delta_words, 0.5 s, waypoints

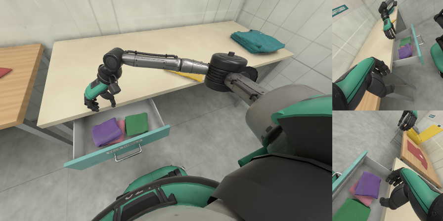R -239 397 275, -1 100 1, -95 0 -31, 49, tips 15 15 124, 21 79 125, 4 79 125, -12 80 121, -27 81 110. L -581 315 67, 8 99 7, -64 10 -76, 35, tips 15 -22 124, 21 -72 125, 4 -72 125, -12 -72 122, -28 -75 109. Base. Head -23 49. Camera 1266, 5 83 56, 100 -6 0

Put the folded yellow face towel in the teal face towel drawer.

R right 137 up 19 away 122 cw 15 open 1t500500500i500500500m500500500r500500500l500500500 L right 0 close 1t500500500m500499500r500500500l500500500 B500500500
